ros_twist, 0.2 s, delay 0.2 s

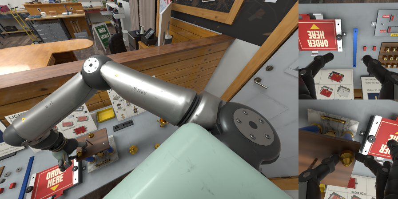R 457 159 196, -1 0 -100, -5 100 0, 28, tips 0 -25 145, 23 78 145, 0 20 147, -23 78 145. L 514 499 262, -1 0 -100, 33 94 0, 55, tips 0 37 145, 23 -102 129, 0 -36 147, -23 -103 129. Base. Camera 117 -46 786, 51 -42 -75, -63 -77 0

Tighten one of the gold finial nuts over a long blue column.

right_twist: {linear: {x: -0.002, y: -0.004, z: 0.002}, angular: {x: 0.00, y: 0.00, z: 2.11}}
right_gripper: {position: 0.030}
right_thumb: {thumb_x: 0.000, thumb_y: 0.005, thumb_z: 0.000}
right_index: {index_x: 0.000, index_y: 0.031, index_z: -0.018}
right_middle: {middle_x: 0.000, middle_y: 0.000, middle_z: 0.000}
right_ring: {ring_x: 0.000, ring_y: 0.056, ring_z: -0.038}
left_twist: {linear: {x: -0.002, y: 0.001, z: 0.000}, angular: {x: 0.00, y: 0.00, z: 0.00}}
left_gripper: {position: 0.056}
left_thumb: {thumb_x: 0.000, thumb_y: 0.000, thumb_z: 0.000}
left_index: {index_x: 0.000, index_y: 0.000, index_z: 0.000}
left_middle: {middle_x: 0.000, middle_y: 0.000, middle_z: 0.000}
left_ring: {ring_x: 0.000, ring_y: 0.000, ring_z: 0.000}
cmd_vel: {linear: {x: 0.000, y: 0.000}, angular: {z: 0.00}}
